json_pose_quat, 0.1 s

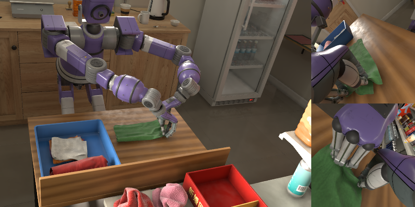R 573 256 20, 10 -1 -99, 6 100 -1, 0, tips 15 39 125, 20 53 126, 4 49 126, -13 47 122. L 489 269 33, 8 -8 -99, 4 100 -8, 0, tips 12 -38 125, 18 -50 125, 4 -48 126, -13 -47 121. Base. Camera 1634 -404 927, -75 41 -52, 39 91 16
{"right": {"position": [0.573, 0.256, 0.020], "rotation": [0.052, 0.029, 0.998, -0.006], "gripper": 0.000, "thumb": [0.015, 0.039, 0.125], "index": [0.020, 0.053, 0.126], "middle": [0.004, 0.049, 0.126], "ring": [-0.013, 0.047, 0.122]}, "left": {"position": [0.489, 0.269, 0.033], "rotation": [0.040, 0.018, 0.998, -0.040], "gripper": 0.000, "thumb": [0.012, -0.038, 0.125], "index": [0.018, -0.050, 0.125], "middle": [0.004, -0.048, 0.126], "ring": [-0.013, -0.047, 0.121]}, "base": [0.000, 0.000, 0.000]}

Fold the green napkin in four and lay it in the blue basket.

{"right": {"position": [0.573, 0.257, 0.017], "rotation": [0.050, 0.030, 0.998, -0.002], "thumb": [0.017, 0.063, 0.116], "index": [0.019, 0.038, 0.121], "middle": [0.005, 0.041, 0.122], "ring": [-0.013, 0.047, 0.121]}, "left": {"position": [0.490, 0.271, 0.029], "rotation": [0.038, 0.020, 0.998, -0.035], "thumb": [0.017, -0.062, 0.115], "index": [0.019, -0.037, 0.119], "middle": [0.005, -0.041, 0.122], "ring": [-0.013, -0.047, 0.122]}}
